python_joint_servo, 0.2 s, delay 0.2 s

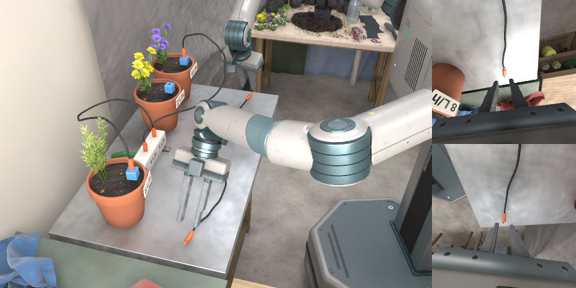R joints 105 35 -125 108 -83 87 9, 524 -297 67, -19 -37 -91, 85 -52 3, 30. L joints 93 34 -108 90 -114 86 -54, 725 311 67, 25 41 -87, -90 42 -6, 30. Torso joints 626. Base. Camera 675 1020 879, -2 -77 -63, -100 4 -1
right.servo_j([1.837, 0.617, -2.173, 1.892, -1.456, 1.516, 0.163])
right.gripper.move(0.030)
left.servo_j([1.622, 0.590, -1.885, 1.567, -1.990, 1.509, -0.943])
left.gripper.move(0.030)
torso.move(0.626)
base.move(0.000, 0.000, 0.000)

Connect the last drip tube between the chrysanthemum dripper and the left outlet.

right.servo_j([1.796, 0.557, -2.199, 1.833, -1.439, 1.553, 0.117])
left.servo_j([1.608, 0.556, -1.935, 1.561, -2.042, 1.525, -0.984])
torso.move(0.627)
